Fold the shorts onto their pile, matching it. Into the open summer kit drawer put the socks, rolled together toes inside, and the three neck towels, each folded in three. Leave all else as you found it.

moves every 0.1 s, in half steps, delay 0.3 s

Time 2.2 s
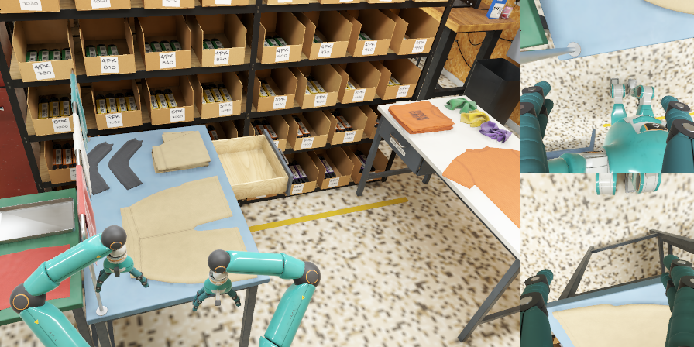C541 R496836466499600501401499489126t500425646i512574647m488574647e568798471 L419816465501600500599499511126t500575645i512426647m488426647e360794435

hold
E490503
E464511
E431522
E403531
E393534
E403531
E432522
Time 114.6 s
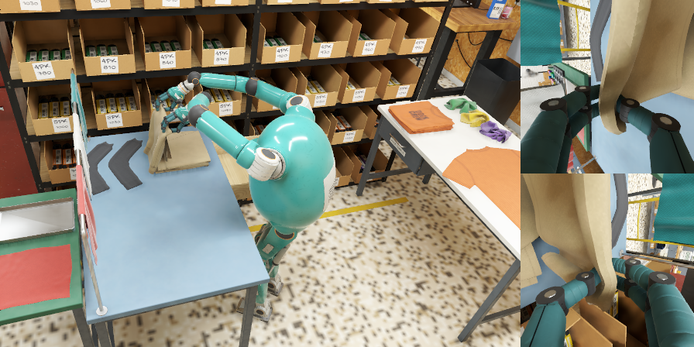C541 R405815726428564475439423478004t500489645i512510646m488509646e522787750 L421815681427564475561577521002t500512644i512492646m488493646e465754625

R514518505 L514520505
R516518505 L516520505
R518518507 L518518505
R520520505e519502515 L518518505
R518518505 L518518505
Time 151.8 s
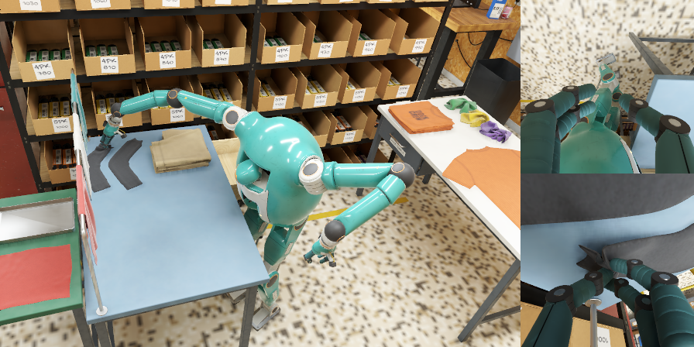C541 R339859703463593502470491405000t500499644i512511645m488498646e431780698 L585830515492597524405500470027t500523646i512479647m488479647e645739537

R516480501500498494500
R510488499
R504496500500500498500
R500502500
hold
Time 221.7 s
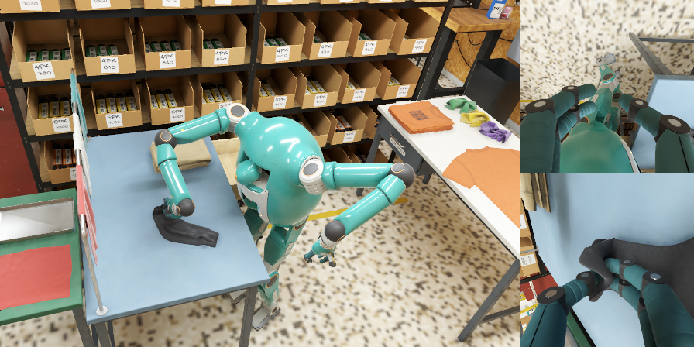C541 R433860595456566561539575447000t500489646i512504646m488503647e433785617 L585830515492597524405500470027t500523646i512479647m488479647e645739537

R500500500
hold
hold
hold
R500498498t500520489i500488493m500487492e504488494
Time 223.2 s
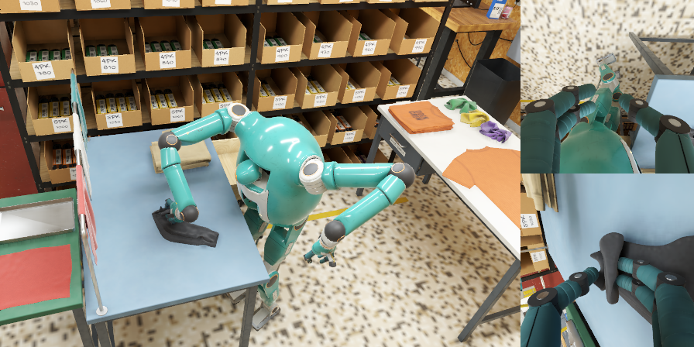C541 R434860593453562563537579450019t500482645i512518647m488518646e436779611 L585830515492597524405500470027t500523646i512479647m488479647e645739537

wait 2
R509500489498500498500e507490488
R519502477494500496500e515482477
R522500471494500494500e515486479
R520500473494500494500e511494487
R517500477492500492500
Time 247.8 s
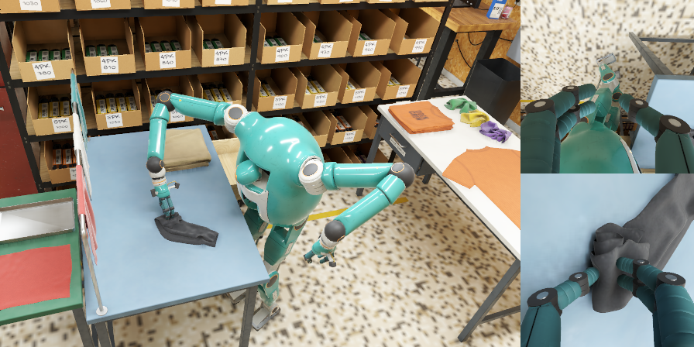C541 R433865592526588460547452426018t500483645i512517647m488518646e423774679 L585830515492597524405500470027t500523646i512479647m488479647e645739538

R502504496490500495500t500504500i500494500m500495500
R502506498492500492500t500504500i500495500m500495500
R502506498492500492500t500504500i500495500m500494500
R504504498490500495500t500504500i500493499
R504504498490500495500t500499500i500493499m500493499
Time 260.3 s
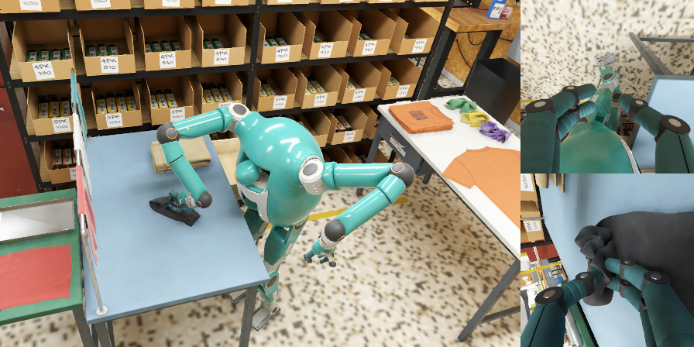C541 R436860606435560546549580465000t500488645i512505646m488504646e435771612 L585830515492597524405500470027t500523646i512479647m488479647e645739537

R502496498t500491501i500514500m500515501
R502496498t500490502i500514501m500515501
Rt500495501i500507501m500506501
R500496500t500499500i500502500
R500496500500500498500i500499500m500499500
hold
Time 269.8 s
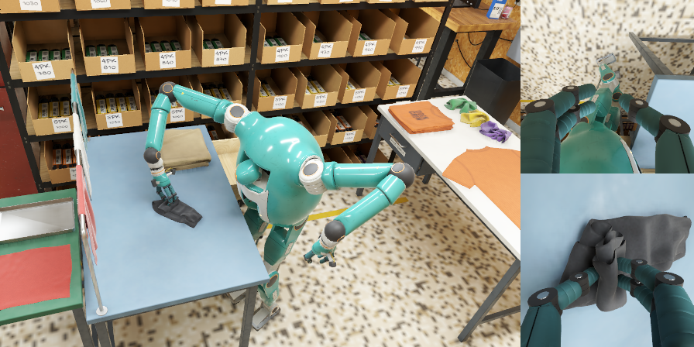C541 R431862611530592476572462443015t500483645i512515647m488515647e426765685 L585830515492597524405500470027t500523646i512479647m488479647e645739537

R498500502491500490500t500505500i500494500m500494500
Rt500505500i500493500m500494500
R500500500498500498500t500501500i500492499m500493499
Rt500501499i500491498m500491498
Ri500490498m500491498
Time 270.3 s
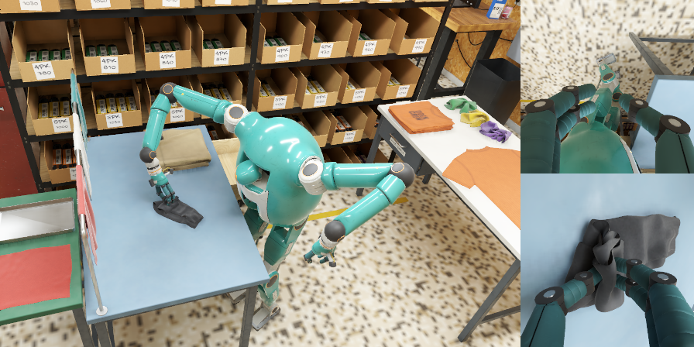C541 R431862611539587469568451446007t500487646i512511648m488511648e426767687 L585830515492597524405500470027t500523646i512479647m488479647e645739538

Ri500495498m500491498
Rt500513495i500489495m500490495
Rt500524489i500482491m500483491
Rt500531484i500476487m500477487
Rt500529484i500477487m500477487
hold
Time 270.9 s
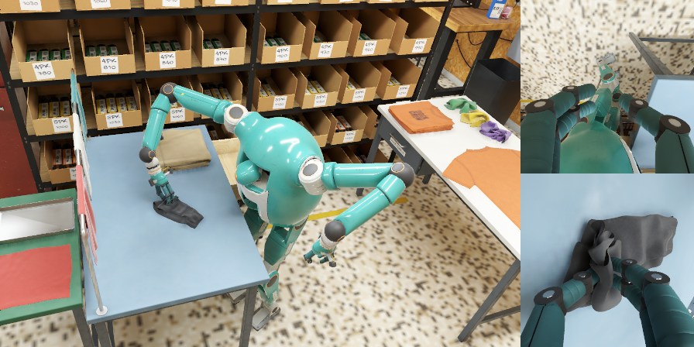C541 R431862611539587469568450446005t500485646i512507648m488507648e426767686 L585830515492597524405500470027t500523646i512479647m488479647e645739538

hold
R500496500508502508500
R498492502515504517500
R498488502517506521500
R500488502517506521500
R500488502517504523500
R498490500517504523500
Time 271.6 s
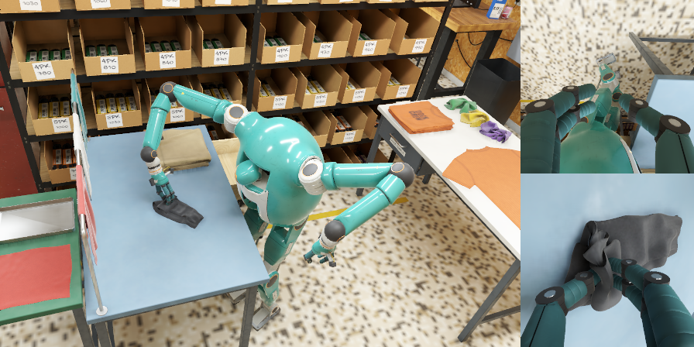C541 R430861611531591475571460442003t500487646i512506647m488507648e426764685 L585830515492597524405500470027t500523646i512479647m488479647e645739538

R498490500519504519500
R498492502519504519500e494484468
R498494502517502519500e494484466
R500494502517502519500
R500496502517502517500
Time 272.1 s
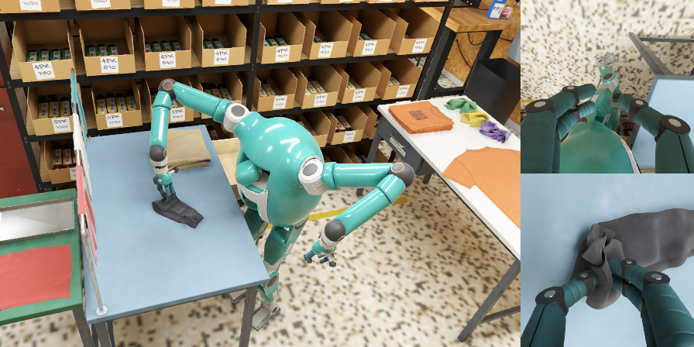C541 R430858612514598488573481435003t500487646i512506647m488507648e425760681 L585830515492597524405500470027t500523646i512479647m488479647e645739538

R498494502517502519500
R498494502517504519500
R498494500517504519500
R498494500519502519500
R498494502519502519500i500479489
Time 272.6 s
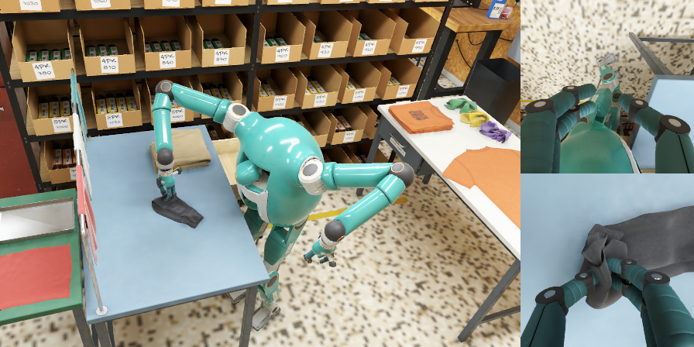C541 R429856613494600505573508432003t500487646i512506647m488507647e423757671 L585830515492597524405500470027t500523646i512479647m488479647e645739538

R498496502519502519500
R498498502521504521500
R498498502521504521500
R498498502521504521500
R498498502521502521500e506502438
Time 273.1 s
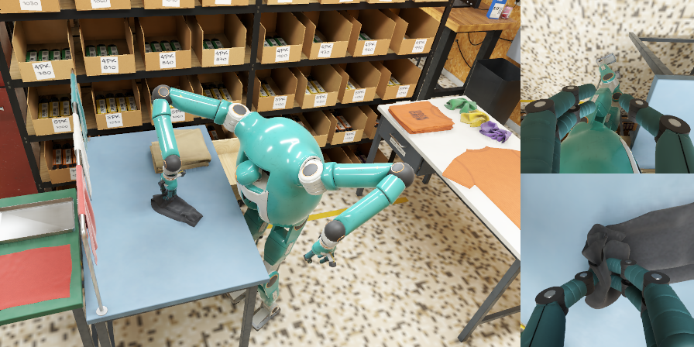C541 R428855614478595522567531433003t500486646i512506647m488506647e422757657 L585830515492597524405500470027t500523646i512479647m488479647e645739538

R498498502521502521500
R496498502521504521500
R498500504521504519500
R498500502521502519500
R500502500519502517500
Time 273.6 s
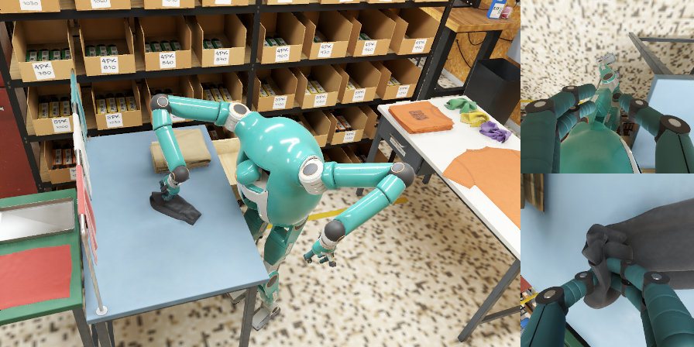C541 R427854614461583540557556439002t500486646i512505647m488506647e424759641 L585830515492597524405500470027t500523646i512479647m488479647e645739537

R502502498517504515500m500479489
R502502498517504515500
R502502498519504515500
R500502498519502517500
R500502498517502517500
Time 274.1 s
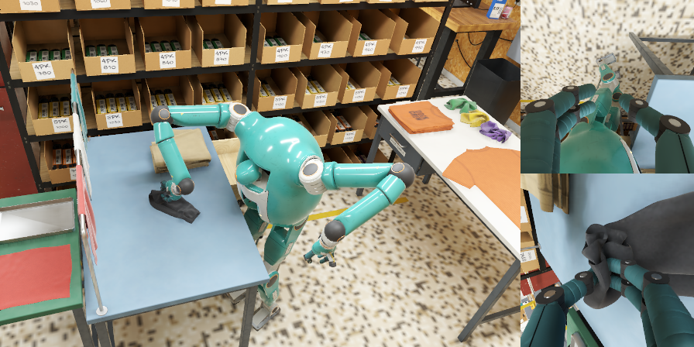C541 R427854615451568555544574449002t500486646i512505647m488506647e427764628 L585830515492597524405500470027t500523646i512479647m488479647e645739537

R500502500515504515500
R500502500511502509500
hold
hold
hold
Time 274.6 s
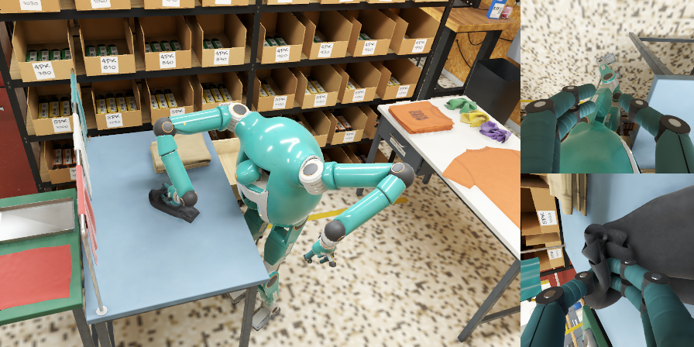C541 R427854615445551566532586460002t500486646i512505646m488506647e431770618 L585830515492597524405500470027t500523646i512479647m488479647e645739537

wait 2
R504500496502498500500
R508500492504496502500
R511500489504494504500e513502477
R512500491504494504500
R509500489506494504500
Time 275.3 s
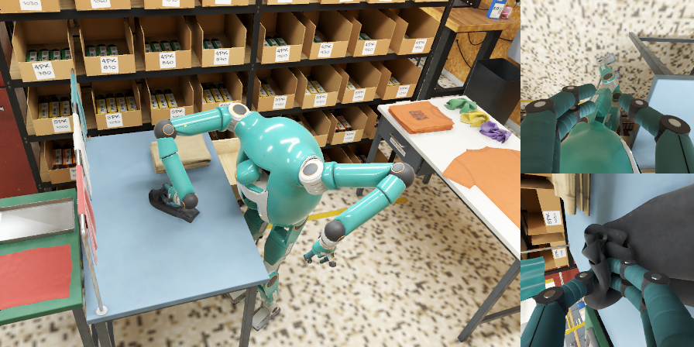C541 R427854614444549566532587462002t500486646i512505646m488506647e432771617 L585830515492597524405500470027t500523646i512479647m488479647e645739537

R509500489506494504500
R510502491502494502500
R510504491498494500500
R511504491498494498500
R511504491498494496500
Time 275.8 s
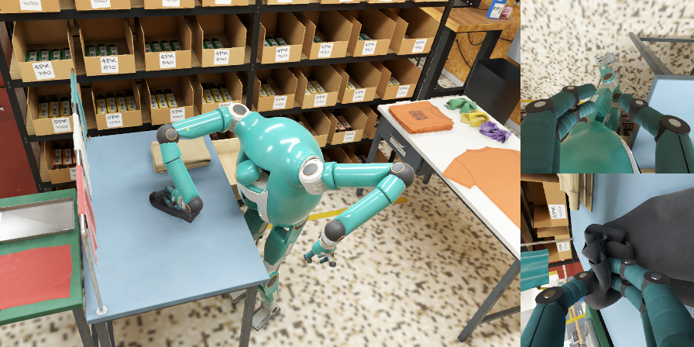C541 R430854612439545565531590468002t500486646i512505646m488506647e435772612 L585830515492597524405500470027t500523646i512479647m488479647e645739537

R510504491498494498500
R510504491498494498500
R511506491496492494500
R510508493494490492500
R510510495494492492500
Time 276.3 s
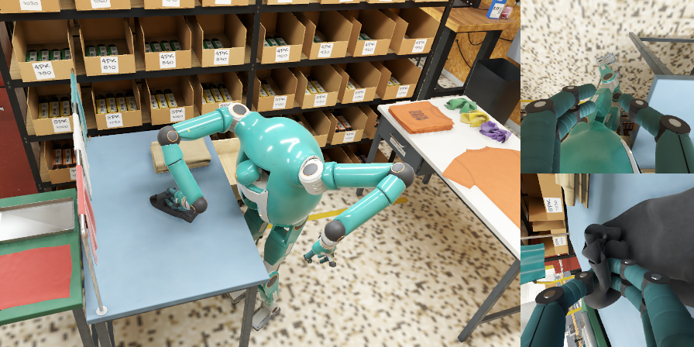C541 R432855609436547561534588468002t500486646i512505646m488506647e436773610 L585830515492597524405500470027t500523646i512479647m488479647e645739537

R510510495493492490500
R506506496
R500500498498498498500
hold
R500500500
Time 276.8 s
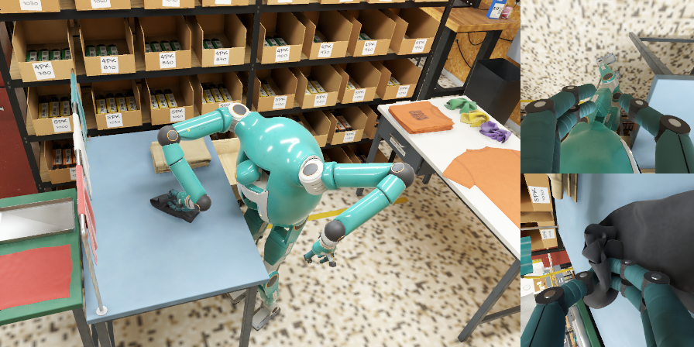C541 R435858607435555553543584466002t500486646i512505646m488506647e435772611 L585830515492597524405500470027t500523646i512479647m488479647e645739537

hold
hold
R502502504500498500500
R502506506500496502500
R504506506500494502500
R504506506
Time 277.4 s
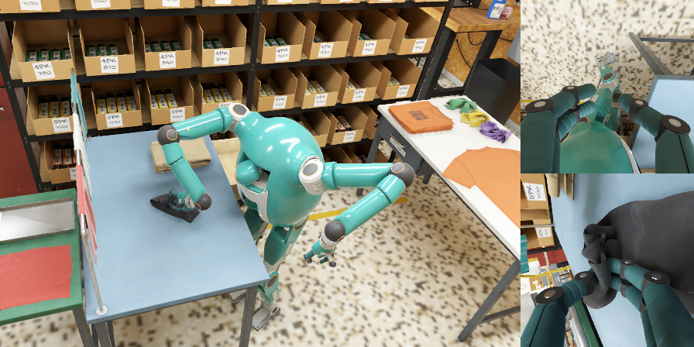C541 R435858607435555552543583466002t500486646i512505646m488506647e435772611 L585830515492597524405500470027t500523646i512479647m488479647e645739537

hold
R502502502502498500500
R500500500
hold
hold
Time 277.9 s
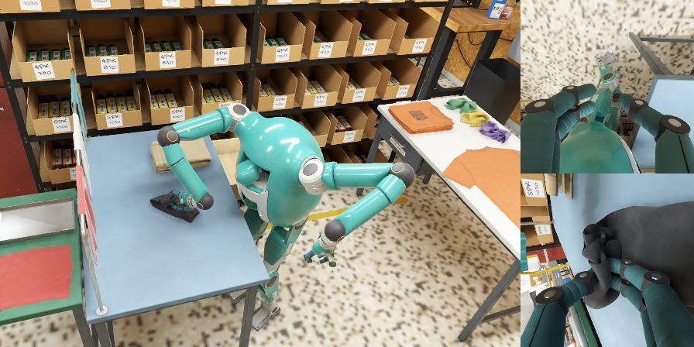C541 R436859608433554550544584468002t500486646i512505646m488506647e436773611 L585830515492597524405500470027t500523646i512479647m488479647e645739537

R502498500m500480489
R502496498t500520490i500489494m500488494
R502496498t500504496i500504498m500503498
Rt500494499i500513500m500512500
R502496500498500500500t500493499i500513500m500513500
Rt500492500i500512500m500512500
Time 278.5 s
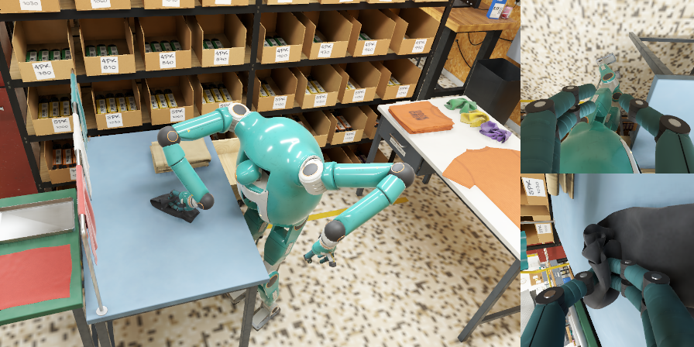C541 R436859608432554550544584468003t500486646i512506647m488507647e436772611 L585830515492597524405500470027t500523646i512479647m488479647e645739537

R500496498t500496500i500506500m500506500
R500496498t500499500i500501500m500501500
hold
hold
hold
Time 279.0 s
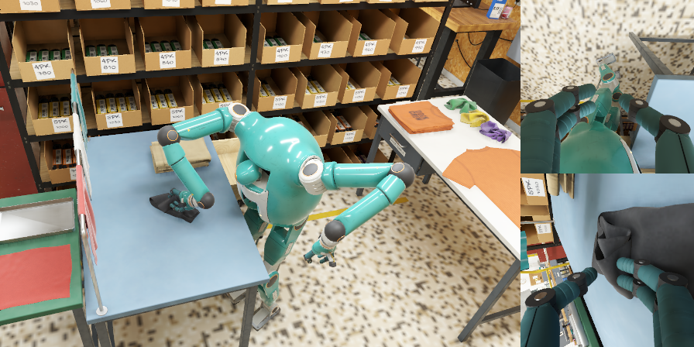C541 R436858608432555549544584467025t500479645i512520646m488520646e436772611 L585830515492597524405500470027t500523646i512479647m488479647e645739537

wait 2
R502500500
R510502495498500498500
R515504489496500494500
R519504487496500492500
R519502487495500490500
R523500485491500487500
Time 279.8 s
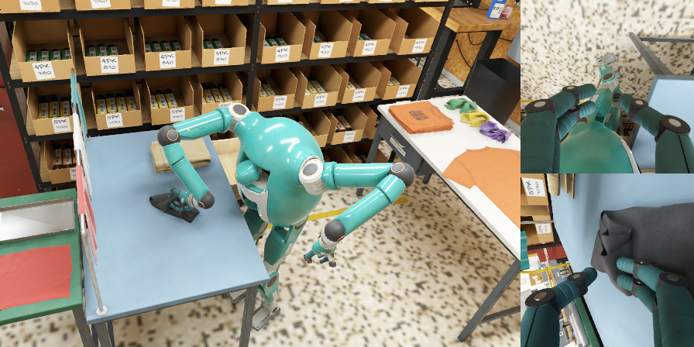C541 R438858607433556549545583467023t500479645i512519646m488519646e436772611 L585830515492597524405500470027t500523646i512479647m488479647e645739537

R523494485487502481500
R517482489485502479500
R508470494485500481500
R504464496487500483500e480452541
R504464498487500483500
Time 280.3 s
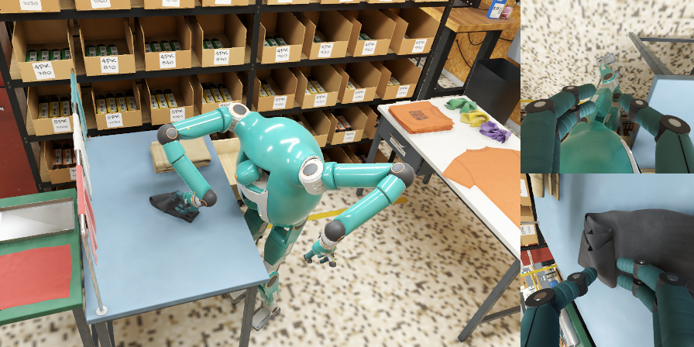C541 R444858603441568544555573460023t500479645i512519646m488519646e434768614 L585830515492597524405500470027t500523646i512479647m488479647e645739537

R504464498487500483500
R500466500487500483500
R490472505485502479500
R479480511482504475500
R473484514480504475500
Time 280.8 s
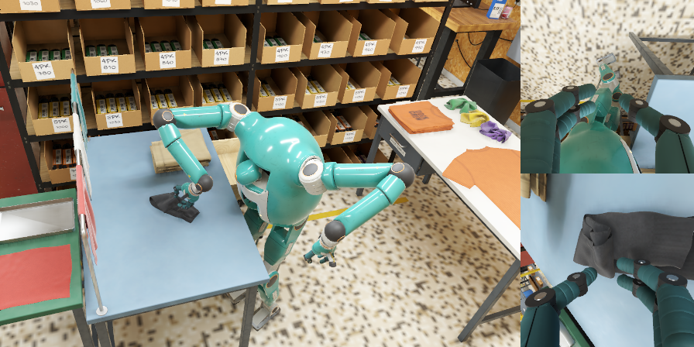C541 R445848602454582534566558451023t500479645i512519646m488519646e429757627 L585830515492597524405500470027t500523646i512479647m488479647e645739538

R473486514480504473500
R475486514480504473500
R473486514480504475500
R473486516480504475500
R473486516480504475500
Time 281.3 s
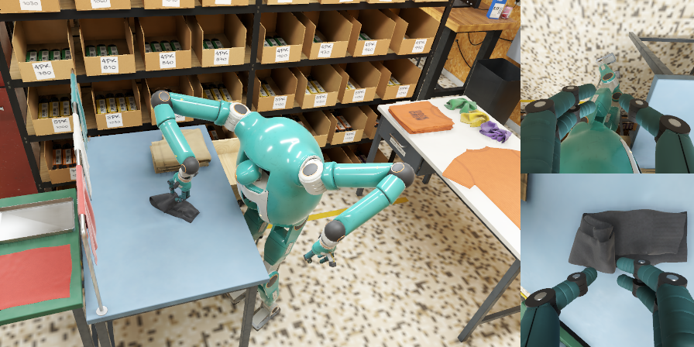C541 R440843605475595520575532441023t500479645i512519646m488519646e424753654 L585830515492597524405500470027t500523646i512479647m488479647e645739538

R475494518481502477500
R475500520483502481500
R477504521485504483500
R477506523485504483500
R475506524485502483500
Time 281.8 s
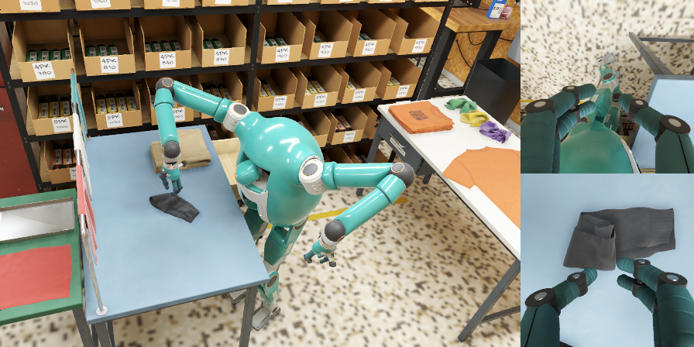C541 R433841609497600502577504436023t500479645i512519646m488519646e426753677 L585830515492597524405500470027t500523646i512479647m488479647e645739538

R475506524485502483500
R477506523485504481500
R477506523485504481500
R477506521485502483500
R479506521487502485500
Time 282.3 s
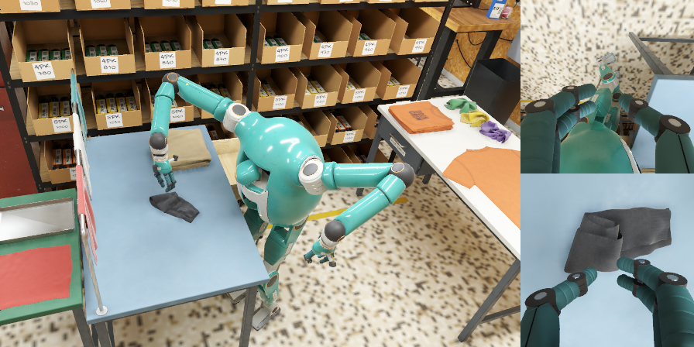C541 R428842614511599490575485435023t500479645i512519646m488519646e429755688 L585830515492597524405500470027t500523646i512479647m488479647e645739538

R487504513491502490500
hold
R500500500
hold
Rt500495500i500505500m500505500
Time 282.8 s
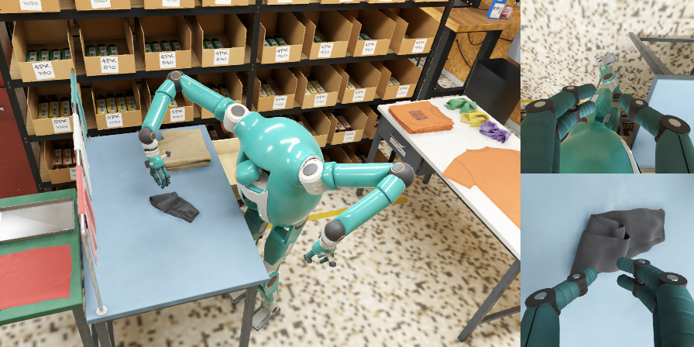C541 R423843619525594477569466437023t500479645i512519646m488519646e432756696 L585830515492597524405500470027t500523646i512479647m488479647e645739538

R500510504502508502500t500493500i500507500m500507500
R501520510504514502500
R501524512504516504500t500497500
R501522512504518504500
R501522512504518504500
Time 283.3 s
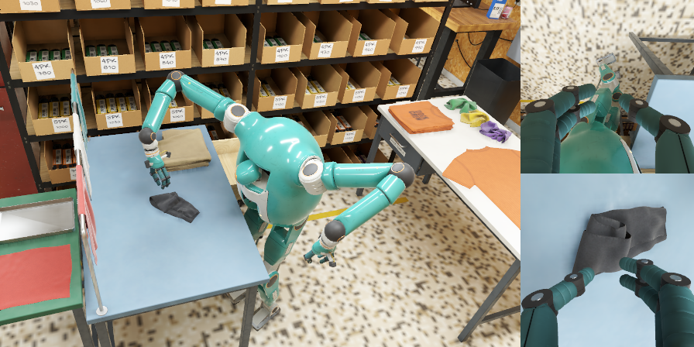C541 R423845620523595477566468433034t500474645i512524646m488524646e432757696 L585830515492597524405500470027t500523646i512479647m488479647e645739538

R501522512504516504500
R501522512504516504500e500496498
R503524510504516504500
R502522508504516504500
R501524510504516504500
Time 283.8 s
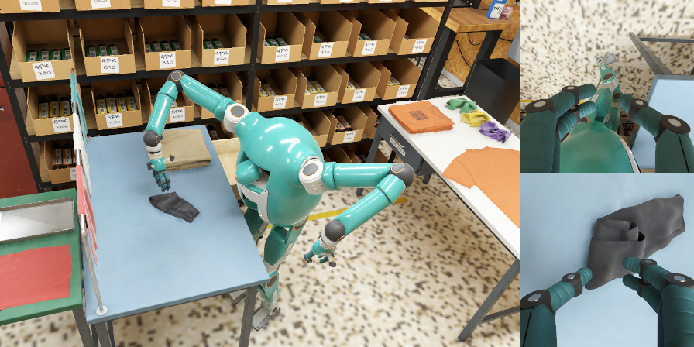C541 R423851623517596478557472423036t500473645i512526646m488526646e433757697 L585830515492597524405500470027t500523646i512479647m488479647e645739538

R500524506
R502524502
R502524498
R502526498
R502526496
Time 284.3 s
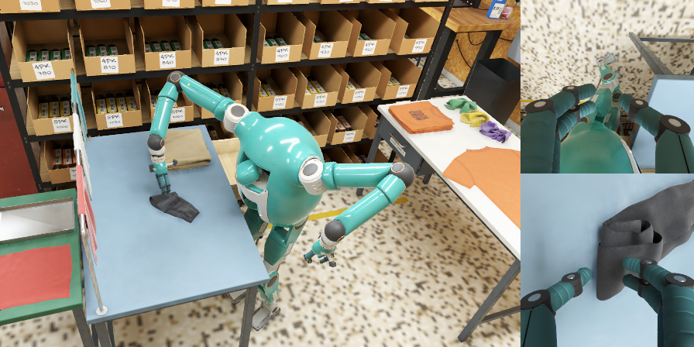C541 R423858625512597479548476416036t500473645i512526646m488526646e432758696 L585830515492597524405500470027t500523646i512479647m488479647e645739538

R502524496
R502514496
hold
hold
hold
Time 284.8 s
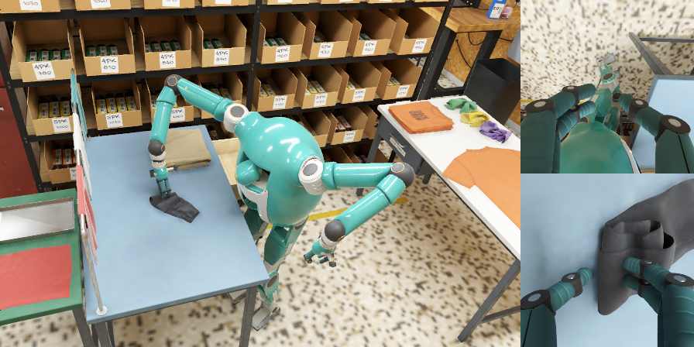C541 R423864624512597479548476416036t500473645i512526646m488526646e430761693 L585830515492597524405500470027t500523646i512479647m488479647e645739538

hold
R500502500
hold
R500504500
hold
R500504500
hold
Ri500500501
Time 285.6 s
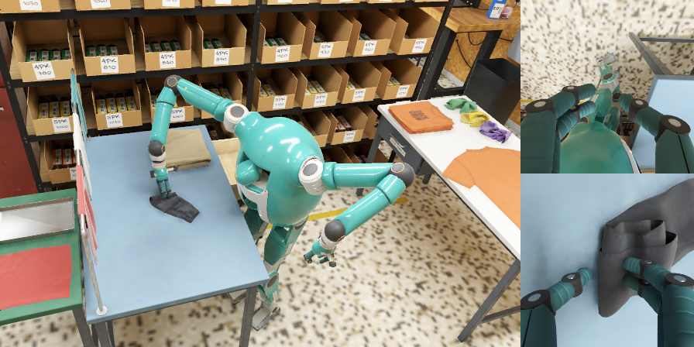C541 R423865624512597479548476416036t500473645i512526646m488526646e430761693 L585830515492597524405500470027t500523646i512479647m488479647e645739538

R500502500m500500501
hold
Rt500500501
Rt500504501i500494500m500495500
R500502500496502496500m500494500
R502502498492502494500t500505500i500494500
R502502498490500495500t500506500i500494500m500494500
R500502498490500495500t500506500i500494500m500494500
R500502498490500493500t500505500i500494500m500494500
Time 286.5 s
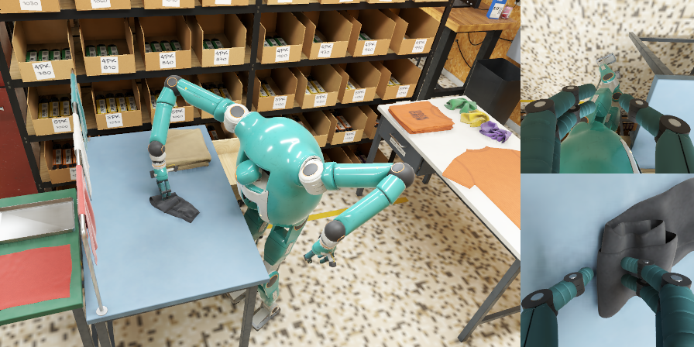C541 R423865624513596477547473416029t500477646i512522647m488522647e430761694 L585830515492597524405500470027t500523646i512479647m488479647e645739538

R500502498490500493500t500505500i500493500m500494500
R502502500490502495500t500506499i500493499m500493499
R500502500490502495500t500505500i500493499m500493499
R500502500490500495500t500505500i500493499m500493499
R500502498490500495500t500505500i500493499
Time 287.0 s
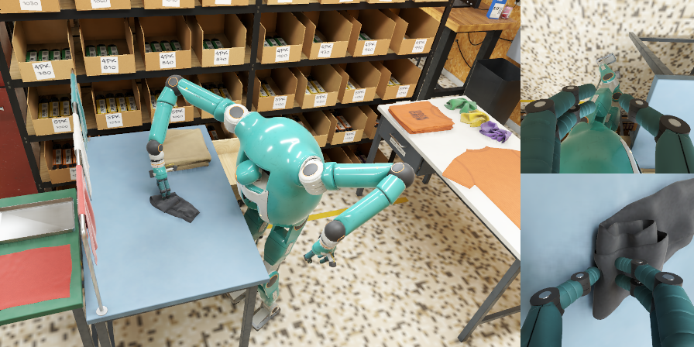C541 R424865623519593468546463419015t500484646i512516648m488516647e431762696 L585830515492597524405500470027t500523646i512479647m488479647e645739538

R502502498490500495500t500506499i500493499m500494499
R502502498490500495500t500507499i500493499m500494499
R500504498490500495500t500502499i500492499m500493499
R502504498490500495500i500497499
R502502496490500495500t500504498i500495498m500496498
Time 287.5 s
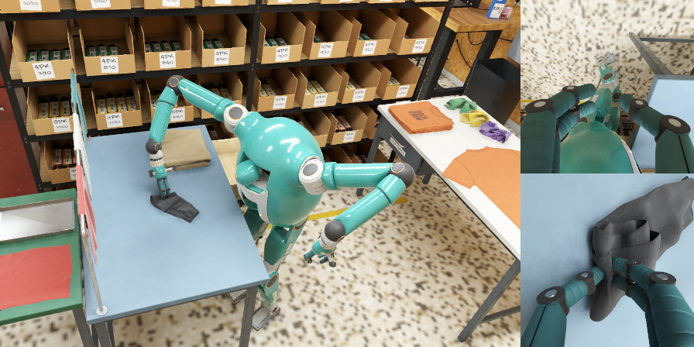C541 R424865623523588459543453423006t500488646i512511648m488511647e432764699 L585830515492597524405500470027t500523646i512479647m488479647e645739538

R502502498492500494500t500510496i500492496m500494497
R502502498496500496500t500515494i500488495m500490495
R502502498t500517493i500487494m500488495
hold
hold
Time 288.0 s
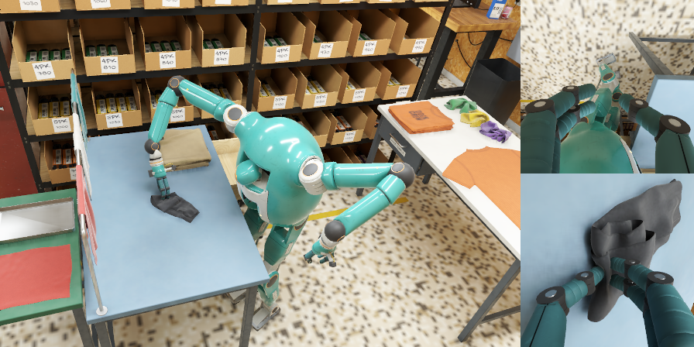C541 R425865622527583452541445427004t500488646i512510648m488509647e433765700 L585830515492597524405500470027t500523646i512479647m488479647e645739538

R500502500
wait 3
R500494498502492502500t500518491i500485493m500486493
R502488498504482502500t500525486i500478489m500480490
R502484496504478504500t500527484i500477488m500478489
R500484496504480504500
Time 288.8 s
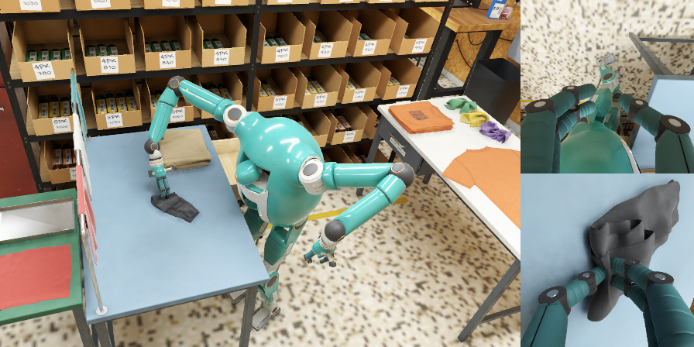C541 R425865622528583453542445428003t500490646i512510648m488509647e432765699 L585830515492597524405500470027t500523646i512479647m488479647e645739538

R500482498504480504500
R500482498506480504500
R504482496510486507500
R508482492513492513500
R510480491515494515500
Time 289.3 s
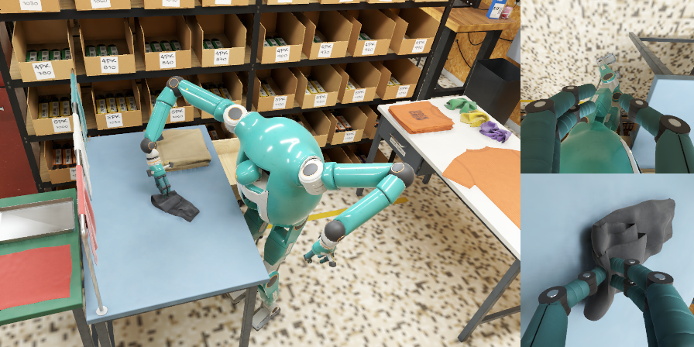C541 R425860622533586463557450435002t500491645i512509647m488509647e431764697 L585830515492597524405500470027t500523646i512479647m488479647e645739538

R508480494517494515500
R508482494517494515500
R508482492515494515500
R510486491515496517500
R511490491517496517500
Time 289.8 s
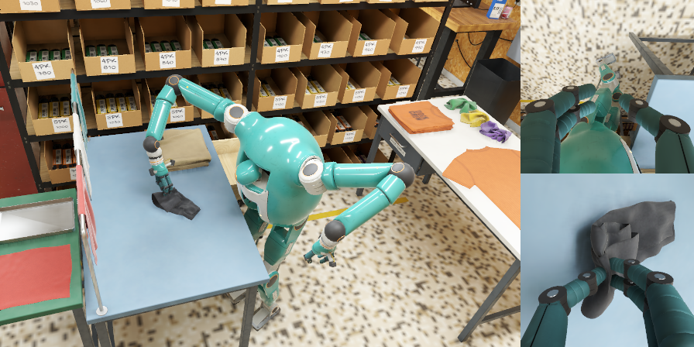C541 R427855620523594477567467434001t500491645i512509647m488509647e431761695 L585830515492597524405500470027t500523646i512479647m488479647e645739538

R511492489517496517500
R511494489517496519500e486490463
R511494491517496519500
R511494491519496519500
R511492489519496519500
